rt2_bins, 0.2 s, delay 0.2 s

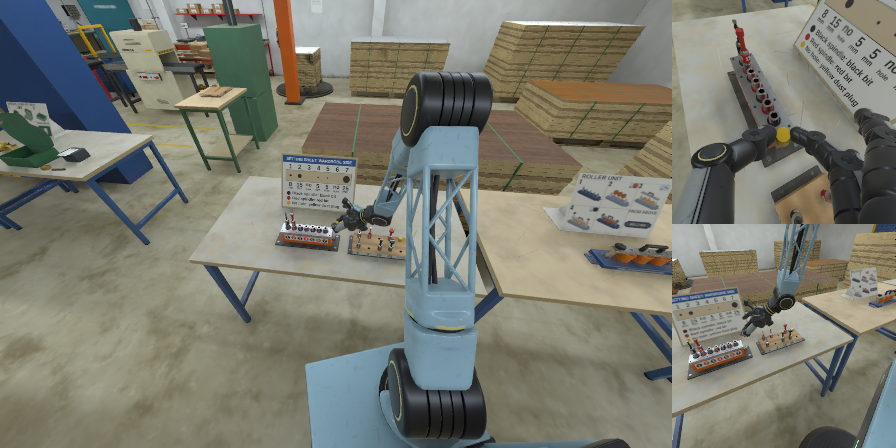R 745 34 174, 58 48 -66, 67 -74 4, 14, tips 0 -21 175, 30 95 176, 0 16 177, -30 95 176. Camera 20 187 907, 69 -14 -71, -20 -98 0

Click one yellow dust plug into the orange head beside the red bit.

0 143 164 128 128 128 133 254 128 128 128 128 128 128 128 128 128 128 128 128
